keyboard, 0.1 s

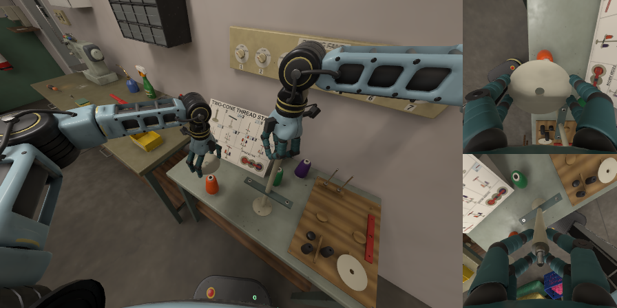R 124 315 294, 0 100 -1, 38 -1 -92, 13, tips 18 -14 131, 19 15 131, -19 4 128, -19 -6 128. L -92 439 361, 0 100 0, 57 0 82, 86, tips 19 51 132, 19 -51 132, -19 -52 132, -19 51 132. Base. Camera 675, 0 74 68, 100 0 0

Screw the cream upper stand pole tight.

R> w4 e12 x13 L> x15
